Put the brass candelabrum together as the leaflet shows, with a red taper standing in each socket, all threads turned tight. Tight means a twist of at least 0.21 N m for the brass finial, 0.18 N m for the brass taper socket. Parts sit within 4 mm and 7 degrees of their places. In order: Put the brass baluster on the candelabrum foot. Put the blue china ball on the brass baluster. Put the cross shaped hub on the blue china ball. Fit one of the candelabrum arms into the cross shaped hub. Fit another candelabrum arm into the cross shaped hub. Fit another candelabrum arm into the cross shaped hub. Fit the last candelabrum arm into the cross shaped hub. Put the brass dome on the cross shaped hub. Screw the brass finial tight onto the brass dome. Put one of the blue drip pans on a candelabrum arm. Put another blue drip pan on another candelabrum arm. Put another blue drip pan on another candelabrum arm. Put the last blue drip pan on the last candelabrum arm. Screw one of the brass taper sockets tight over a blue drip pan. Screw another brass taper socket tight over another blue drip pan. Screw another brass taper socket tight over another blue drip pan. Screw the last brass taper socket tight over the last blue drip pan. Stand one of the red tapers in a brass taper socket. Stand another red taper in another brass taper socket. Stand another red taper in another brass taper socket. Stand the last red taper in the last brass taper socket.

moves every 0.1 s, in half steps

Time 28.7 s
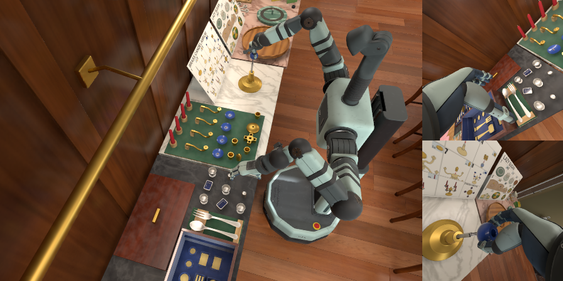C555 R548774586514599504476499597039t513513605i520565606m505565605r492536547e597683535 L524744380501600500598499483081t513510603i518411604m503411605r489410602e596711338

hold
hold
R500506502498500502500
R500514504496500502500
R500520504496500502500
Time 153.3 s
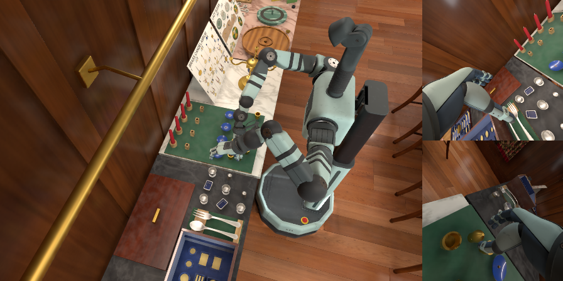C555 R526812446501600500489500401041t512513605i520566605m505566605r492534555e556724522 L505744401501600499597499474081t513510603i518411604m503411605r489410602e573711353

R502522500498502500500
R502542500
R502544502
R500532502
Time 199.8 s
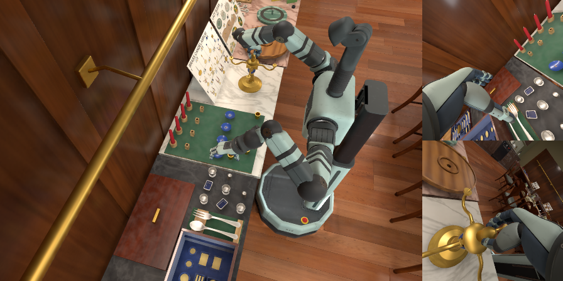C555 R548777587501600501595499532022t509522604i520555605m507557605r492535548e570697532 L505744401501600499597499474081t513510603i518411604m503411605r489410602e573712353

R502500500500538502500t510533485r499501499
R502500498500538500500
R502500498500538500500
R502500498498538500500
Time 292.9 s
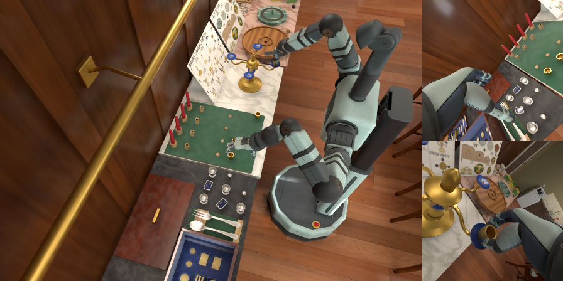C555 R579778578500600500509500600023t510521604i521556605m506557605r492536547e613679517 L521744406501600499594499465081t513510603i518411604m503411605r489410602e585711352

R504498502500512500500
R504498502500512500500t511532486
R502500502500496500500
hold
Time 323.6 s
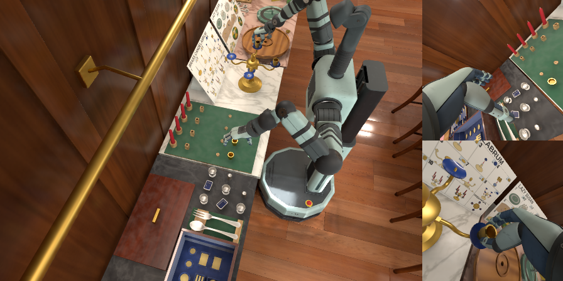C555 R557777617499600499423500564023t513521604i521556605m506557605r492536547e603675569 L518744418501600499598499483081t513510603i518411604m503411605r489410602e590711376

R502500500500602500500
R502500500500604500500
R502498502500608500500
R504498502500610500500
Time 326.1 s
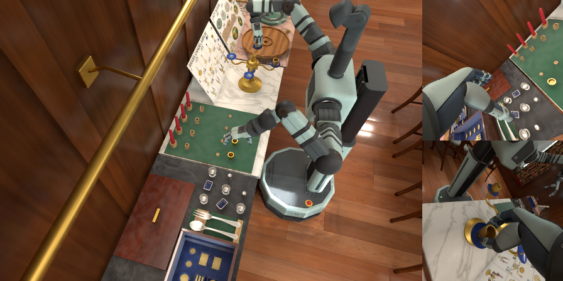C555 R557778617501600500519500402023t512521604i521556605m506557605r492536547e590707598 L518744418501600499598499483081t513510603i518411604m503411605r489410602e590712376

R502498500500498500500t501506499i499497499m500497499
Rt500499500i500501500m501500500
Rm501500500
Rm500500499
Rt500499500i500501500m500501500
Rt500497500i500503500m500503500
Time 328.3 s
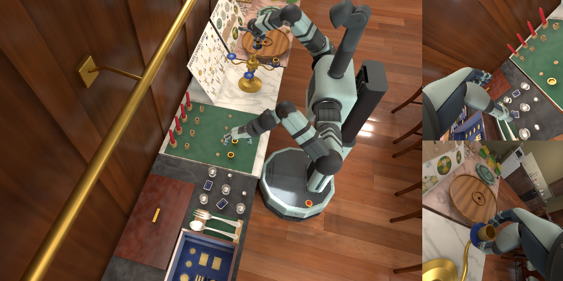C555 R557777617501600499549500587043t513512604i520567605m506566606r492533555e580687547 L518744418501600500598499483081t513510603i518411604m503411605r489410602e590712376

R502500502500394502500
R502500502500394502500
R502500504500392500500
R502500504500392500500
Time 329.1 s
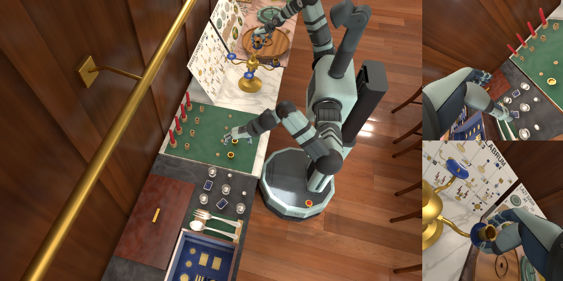C555 R557777617501600500411501545043t513512604i520567605m506566606r492533555e599677568 L518744418501600500598499483081t513510603i518411604m503411605r489410602e590712376

R504500502500392502500
R504500502500392500500
R502500502500390500500
R502500500500392500500
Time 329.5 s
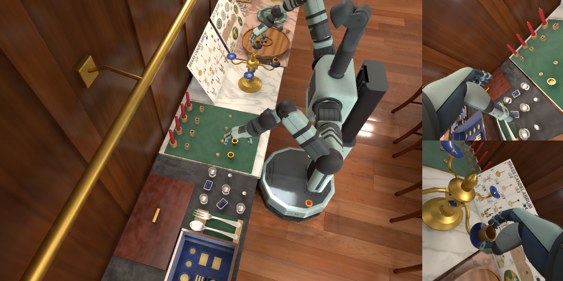C555 R557777617500600500406500465043t513512604i520567605m506566606r492533555e605685587 L518744418501600500598499483081t513510603i518411604m503411605r489410602e590712376

R502500500500392500500
R502500498500392500500
R504500498500396500500
R504498500500412500500
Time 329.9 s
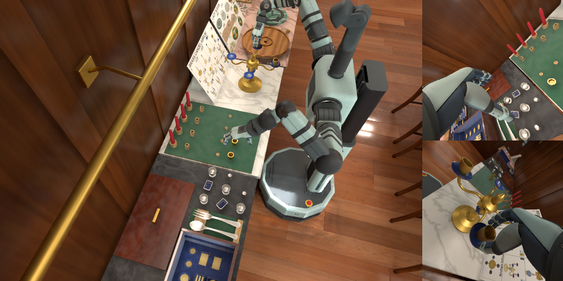C555 R556777617500600500462500407043t513512604i520567605m506566606r492533555e603699601 L518744419501600499598499483081t513510603i518411604m503411605r489410602e590712376

R504498502500434500500e502550536
R504498502500464500500
hold
hold
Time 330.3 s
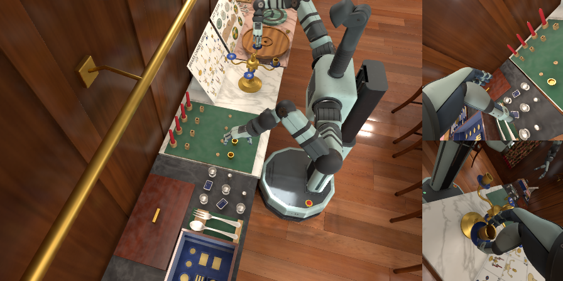C555 R557777617499600500493500400043t513512604i520567605m506566606r492533555e603706606 L518744419501600499598499483081t513510603i518411604m503411605r489410602e590711376

hold
hold
hold
R502500496
hold
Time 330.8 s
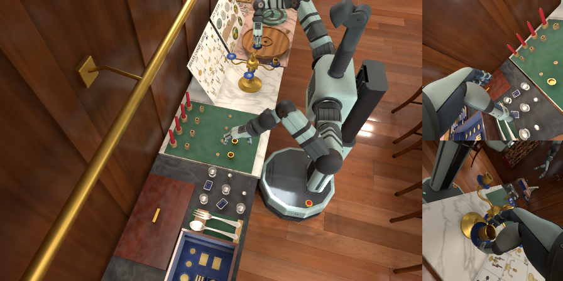C555 R557777617500600500492500400043t513512604i520567605m506566606r492533555e603706605 L518744419501600499598499483081t513510603i518411604m503411605r489410602e590711376

hold
R502498498
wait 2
R502498498500500498500t500504500i500497500m500496500
R500498498500502498500t500505500i500495500m500494500
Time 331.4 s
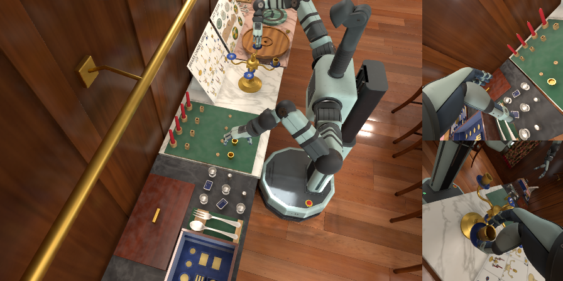C555 R557777617500600500493500400041t513512604i520566605m506566606r492533555e603706605 L518744418501600499598499483081t513510603i518411604m503411605r489410602e590711376

R502500498t500505500i500495500m500494500
Rt500504500i500495500m500494500
Rt500504500i500495500m500494500
Rt500504500i500495500m500494500
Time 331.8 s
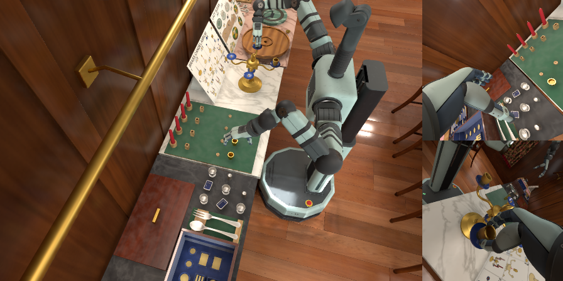C555 R557777617501600500492500400029t513517604i520559605m506558606r492533555e603706605 L518744418501600499598499483081t513510603i518411604m503411605r489410602e590711376

Rt500499500i500495500m500499499
R502498498500504500500i500495500
R502500500500528500500t501512498i499496499m499493498
R502500500500554500500t502524494i499492497m499488496r500500498
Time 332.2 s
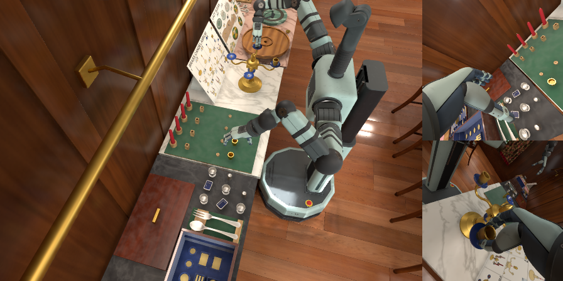C555 R557777617501600500483500401026t513518604i520556606m506556605r492533555e603704604 L518744418501600499598499483081t513510603i518411604m503411605r489410602e590711376

R502498498500582500500t502523493i499491497m499488496e514438462
R502498498500602500500t502523493i499490497m500488495r500500497
R502498498502610500500t503524492i498490497m500488495
R502498498502612500500t504527491i498488497m499486495r500500498
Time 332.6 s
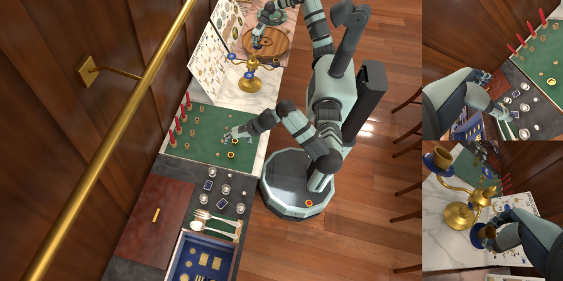C555 R556777617501600499422500437024t512519604i520556605m506555605r492534552e606689594 L518744419501600499598499483081t513510603i518411604m503411605r489410602e590711376

R502498498500614500500t505530489i498487496m499485494r500500498
R502498498500614500500t505531488i498486495m499484493r500500498
R502498496500612500500r500500498
R502498496500610500500r500501498
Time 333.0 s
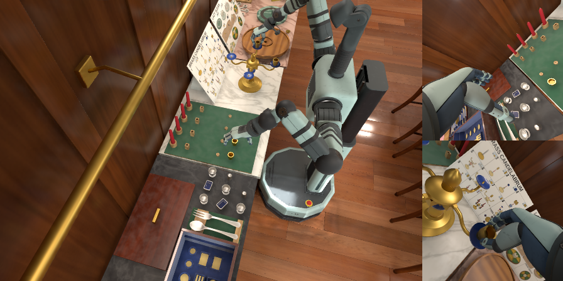C555 R556777617500600499402500518023t512520604i520556605m504555605r492534550e606678578 L518744419501600499598499483081t513510603i518411604m503411605r489410602e590711376

R502498496500608500500
R500498496500604500500
R500498496500602500500i498485495r500501499
R500498496500602500500
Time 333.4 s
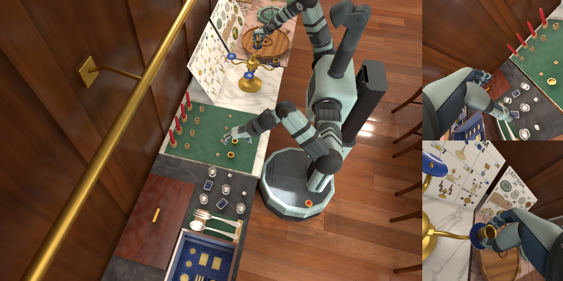C555 R557777617499600499444500583023t513520604i520556605m504555605r492535548e593677556 L518744418501600499598499483081t513510603i518411604m503411605r489410602e590711376

R500498496500606500500
R500498496500610500500
R498498498500614500500
R498498498500614500500
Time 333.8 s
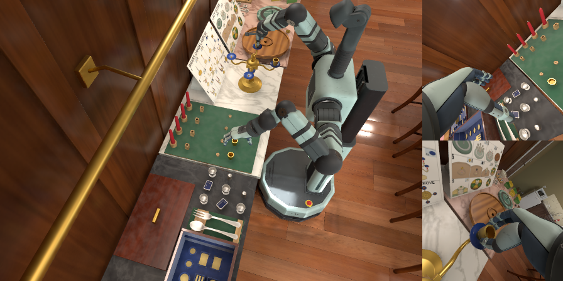C555 R557778617499600500522500598023t513520604i520556605m504555605r492535548e582685544 L518744418501600499598499483081t513510603i518411604m503411605r489410602e590711376

R498498498500590500500
R498498498500554500500
R500498498498530500500
R500498498498524500500
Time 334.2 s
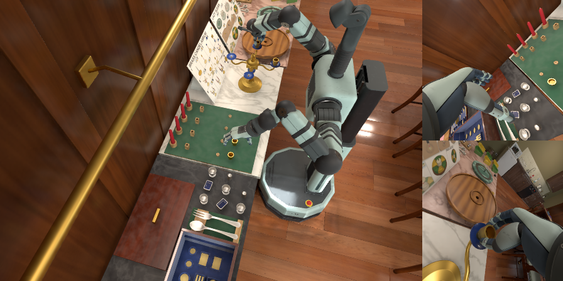C555 R557778617500600501564500577023t513520604i520556605m504555605r492535548e577689548 L518744418501600499598499483081t513510603i518411604m503411605r489410602e590711376

R500498498498522500500
R500498498500522500500
R500498498500516500500
hold
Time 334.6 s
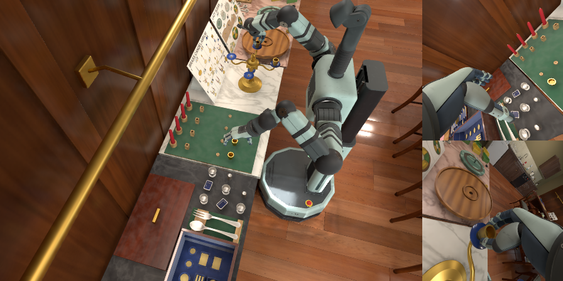C555 R557778617500600501575499566023t513520604i520556605m504555605r492535548e576690551 L518744418501600499598499483081t513510603i518411604m503411605r489410602e590711376

hold
R502498498500508502500t504531487i497484494m500482492r500501499
R500498498500518502500t504533486i497483494m500482491
R500498500498524500500
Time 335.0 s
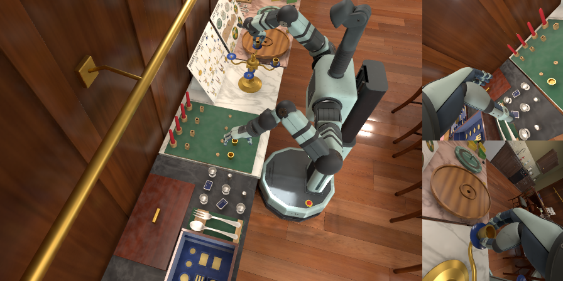C555 R557778617500600501579500561023t513520604i520556605m505555605r492536547e576691552 L518744418501600499598499483081t513510603i518411604m503411605r489410602e590711376

R500498500498528500500
R500498498500530500500
R502498498500532500500
R502498498500532500500
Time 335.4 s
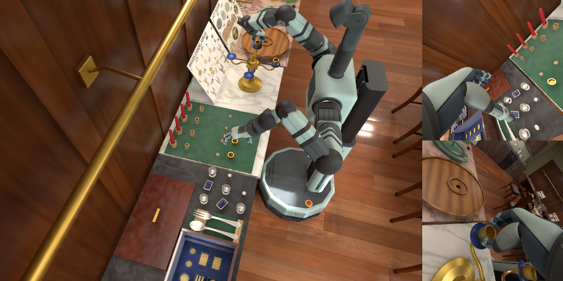C555 R557778617500600501591499542023t512520604i520556605m505555605r492536547e575693557 L518744418501600499598499483081t513510603i518411604m503411605r489410602e590711376

R502498498500532502500
R500498498500532502500
R500498498498530500500
R502498500498522500500
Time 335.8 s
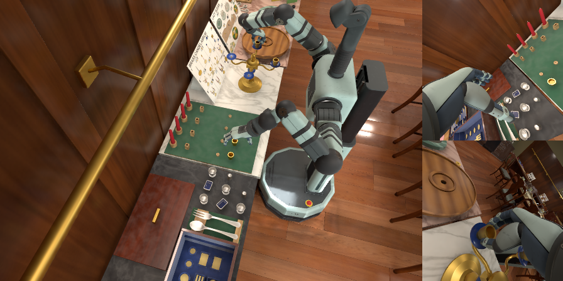C555 R557778617500600501598499519023t511521604i520556605m505555605r492536547e574695562 L518744418501600499598499483081t513510603i518411604m503411605r489410602e590711376

R502498500500514500500
R502498498500512500500
R502498498500512500500
R502498498500510502500
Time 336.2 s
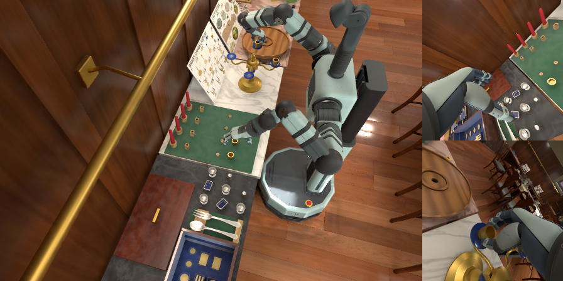C555 R557778617501600501600499510022t510521604i520556605m505555605r492536547e574696564 L518744418501600499598499483081t513510603i518411604m503411605r489410602e590711376

R500498498500510502500
R500498498500512500500t508533486i497483494m500481491
R502498498498512500500
R502498498498510500500
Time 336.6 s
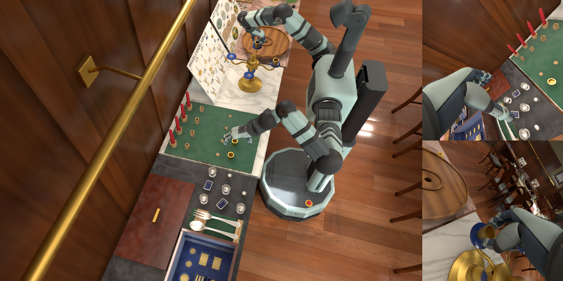C555 R557778617501600501600499502023t510520604i520556605m507556605r492536547e574697566 L518744418501600499598499483081t513510603i518411604m503411605r489410602e590711376

R500498500500510500500
R500498500500512502500
R502498498500512502500t509534486
R502498498500510500500
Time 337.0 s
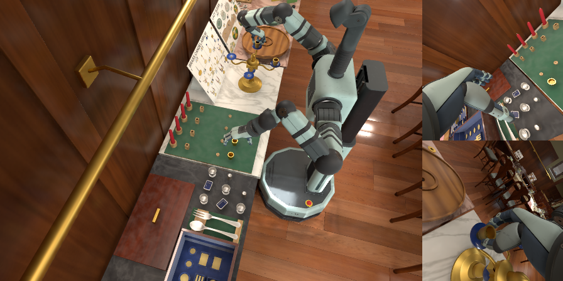C555 R557778617500600501600500494023t510520604i520555605m508556606r492536547e574698568 L518744418501600499598499483081t513510603i518411604m503411605r489410602e590711376

R502500500500496500500
Rt510534485
hold
hold
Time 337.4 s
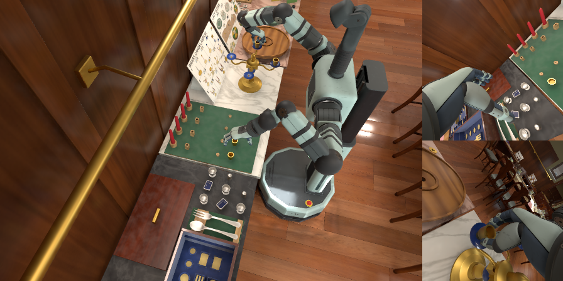C555 R557778617501600501600499496023t511520604i520556605m508556605r492536547e574698568 L518744418501600500598499483081t513510603i518411604m503411605r489410602e590711376

hold
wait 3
Rt510534485m497480490
hold
hold
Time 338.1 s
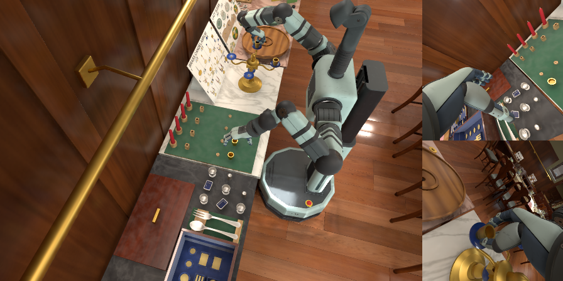C555 R557778617501600501600499496023t512520604i520555605m510555605r492536547e574698568 L518744418501600500598499483081t513510603i518411604m503411605r489410602e590711376

hold
hold
R500498502500510500500
R500498502500518500500
R502498502500520500500t510535485m495479489
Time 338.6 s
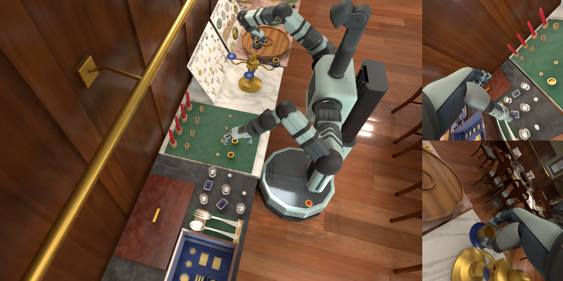C555 R557778617501600501599499490023t512520604i520556605m509556605r492536547e574698569 L518744418501600500598499483081t513510603i518411604m503411605r489410602e590711376

R502498502500520500500
hold
Rm504486493
R502498500500502502500
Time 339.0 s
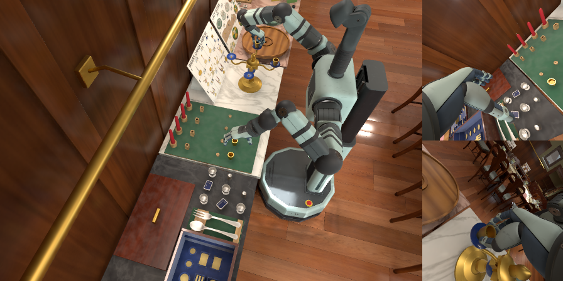C555 R557778617501600501598499482021t516521605i519556605m500552604r492536547e574699571 L518744418501600499598499483081t513510603i518411604m503411605r489410602e590711376

Rt505533485
hold
Rt503533485i498481493m501484491
hold
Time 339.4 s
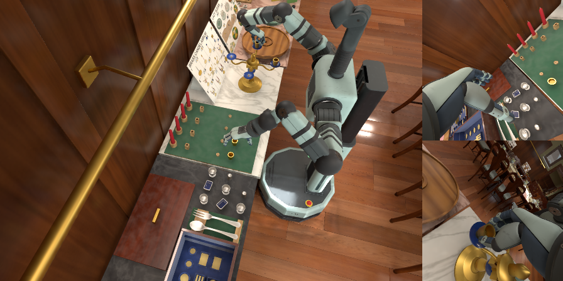C555 R556778616500600500598500482022t517521604i521557605m504553605r492536547e575699571 L518744418501600500598499483081t513510603i518411604m503411605r489410602e590711376

hold
R504500502500500500500t501533485
hold
hold
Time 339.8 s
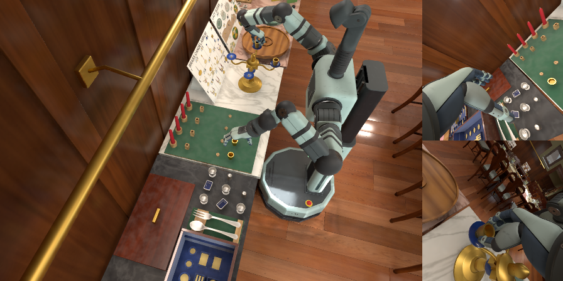C555 R556778616501600500598499481022t518520604i522556605m506553605r492536547e575699571 L518744418501600500598499483081t513510603i518411604m503411605r489410602e590711376

hold
Rt499533486m498484492
R502500502500500500500
hold
